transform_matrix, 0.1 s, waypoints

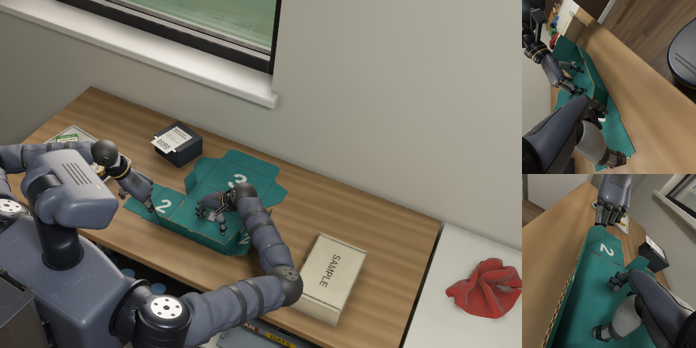R 566 -4 797, 1 0 -100, 21 98 0, 74, tips 15 1 125, 24 92 125, 6 88 125, -10 40 65, -22 40 58. L 480 211 822, 22 24 -94, -18 96 21, 53, tips 15 0 125, 15 -94 125, 6 -43 74, -10 -40 66, -21 -39 60. Base. Camera -410 -649 2160, 64 33 -70, 52 -85 8
right matrix: -0.978 0.209 0.014 0.566 0.209 0.978 0.000 -0.004 -0.014 0.003 -1.000 0.797; gripper: 0.074; thumb: 0.015 0.001 0.125; index: 0.024 0.092 0.125; middle: 0.006 0.088 0.125; ring: -0.010 0.040 0.065; little: -0.022 0.040 0.058
left matrix: -0.959 -0.178 0.221 0.480 -0.123 0.962 0.244 0.211 -0.256 0.207 -0.944 0.822; gripper: 0.053; thumb: 0.015 0.000 0.125; index: 0.015 -0.094 0.125; middle: 0.006 -0.043 0.074; ring: -0.010 -0.040 0.066; little: -0.021 -0.039 0.060
base: 0.000 0.000 0.000

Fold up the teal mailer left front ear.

right matrix: -0.980 0.198 0.000 0.565 0.198 0.980 -0.020 -0.008 -0.004 -0.020 -1.000 0.777; gripper: 0.073; thumb: 0.015 0.003 0.125; index: 0.024 0.091 0.125; middle: 0.006 0.090 0.125; little: -0.021 0.040 0.058
left matrix: -0.974 -0.177 0.140 0.512 -0.140 0.961 0.238 0.176 -0.176 0.212 -0.961 0.831; thumb: 0.016 0.000 0.125; middle: 0.006 -0.044 0.074; ring: -0.010 -0.040 0.065
base: 0.000 0.000 -0.001
